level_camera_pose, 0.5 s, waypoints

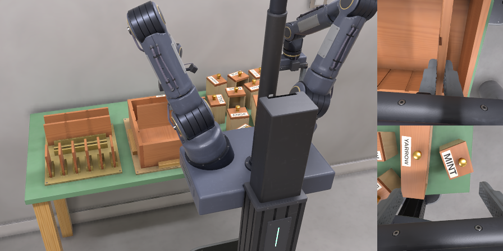R 391 902 1510, 0 100 0, 96 0 27, 110. L -63 933 1395, 0 100 0, 24 0 -97, 9. Base. Camera 1147, 0 59 81, 100 0 0
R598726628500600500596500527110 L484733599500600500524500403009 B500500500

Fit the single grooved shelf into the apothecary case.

L484749599500600500525500403000
